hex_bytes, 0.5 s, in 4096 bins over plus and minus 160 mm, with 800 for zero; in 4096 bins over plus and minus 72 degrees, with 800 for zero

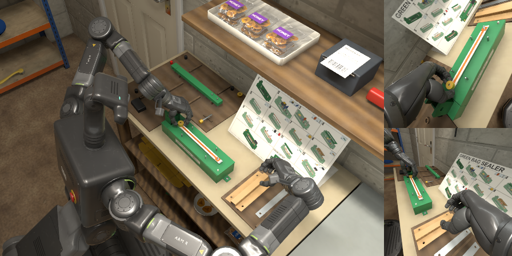R 237 1049 654, -46 86 23, 17 -17 97, 35, tips 15 22 124, 21 72 125, 4 72 125, -12 73 122, -28 74 109. L -52 1113 944, -3 100 -1, -98 -3 -17, 22, tips 15 -29 125, 24 -66 126, 6 -66 126, -9 -40 66, -21 -39 59. Base. Camera 2000, 0 77 63, 100 0 0

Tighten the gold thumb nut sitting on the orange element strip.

7FA805801800800800A2A8008008008008008008008008008008008008008008007F77F78078067F8878FAA80F7447BC7F785B7E480083A7E08008007D980A8007D6800800800
